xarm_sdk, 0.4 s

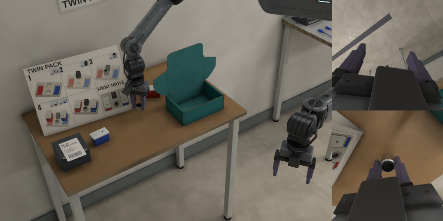R 103 -617 76, 0 0 -100, -12 99 0, 33. L 385 73 162, 0 0 -100, 0 -100 0, 94. Base. Camera 1417 94 1203, -72 -32 -62, -37 93 -5
right.set_servo_cartesian([102.7, -616.6, 75.6, -179.8, 0.2, -173.4])
right.set_gripper_position(295)
left.set_servo_cartesian([385.2, 72.9, 161.7, 180.0, 0.0, 0.0])
left.set_gripper_position(850)
base.move(0.0, 0.0, 0.0)

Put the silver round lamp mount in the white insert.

right.set_servo_cartesian([76.3, -646.4, 152.7, -180.1, 0.1, -192.3])
right.set_gripper_position(3)
left.set_servo_cartesian([385.2, 73.0, 161.6, 180.0, 0.0, 0.0])
base.move(0.1, -0.1, 0.0)
